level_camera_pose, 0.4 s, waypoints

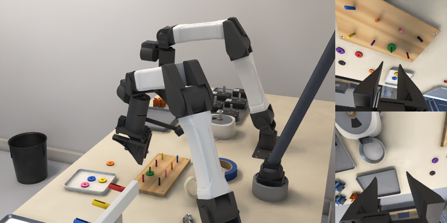R 28 590 1558, -5 100 0, -38 -2 -92, 75. L -79 642 1225, -22 97 4, -20 0 -98, 40. Camera 712, 0 37 93, 100 1 0
R507648640495600500462498408075 L480661556478597504480500402040

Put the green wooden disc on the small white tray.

R507648639 L485665557478597504480500402040
